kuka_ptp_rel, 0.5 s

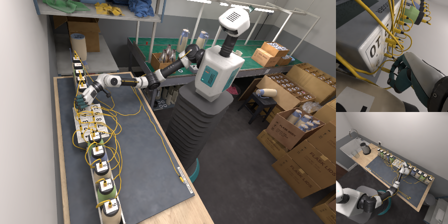R joints 34 25 74 49 -41 -102, 702 -417 144, 81 -43 -39, 48 88 2, 0, tips 18 37 106, 20 52 108, 7 46 61, -10 44 55, -23 43 50. Torso joints 427. Base. Camera 952 340 870, -62 -39 -68, -67 71 21

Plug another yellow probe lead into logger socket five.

PTP_REL {A1 0.07, A2 0.11, A3 0.44, A4 -0.30, A5 -0.37, A6 0.51}
GRIP(0.1)
SET_middle({middle_x 0.0, middle_y 0.0, middle_z 1.4})
SET_little({little_x 0.8, little_y -0.6, little_z 1.1})
